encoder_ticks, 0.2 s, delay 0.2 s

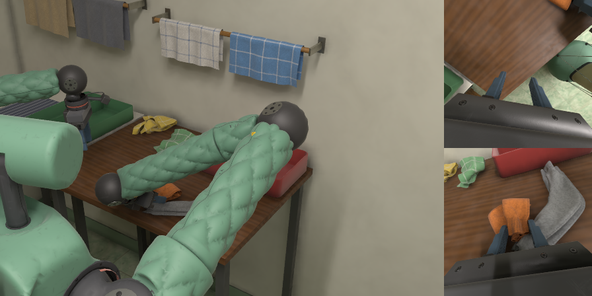R joints 112 5 -113 127 -132 92 -52, 599 159 27, 82 0 -57, 0 -100 0, 43. L joints 129 78 -114 125 105 -92 -9, 579 421 142, 5 -7 -100, -83 -56 0, 50. Torso joints 455. Camera -357 -710 903, 73 48 -48, 56 -83 2
3318,2104,762,3491,548,3097,1462,43,3515,2934,751,3472,3240,999,1942,50,455

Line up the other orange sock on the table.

3318,2103,763,3491,549,3096,1461,33,3515,2934,751,3472,3240,999,1942,50,455
